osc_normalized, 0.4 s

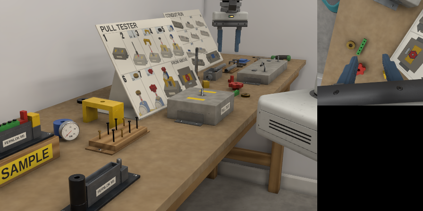R 506 31 174, 0 0 -100, 47 88 0, 45. Camera -588 860 362, 85 -44 -28, -46 -89 0

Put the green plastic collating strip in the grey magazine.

[0.056, -0.195, -0.390, -0.007, 0.003, -0.463, 0.57]
